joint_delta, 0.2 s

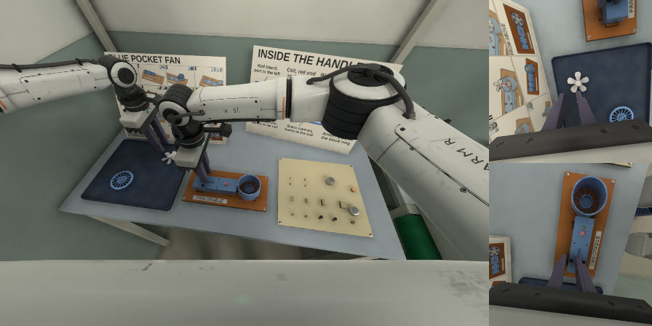R joints 88 -11 -100 71 -88 81 -1, 413 126 44, 0 0 -100, -99 13 0, 22. L joints 94 44 -108 77 96 -76 -66, 543 304 44, 0 0 -100, -99 14 0, 28. Torso joints 345. Base. Head 0 55. Camera 142 0 497, 57 0 -82, 0 -100 0

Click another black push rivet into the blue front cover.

R509507507513505507504501 B500500500
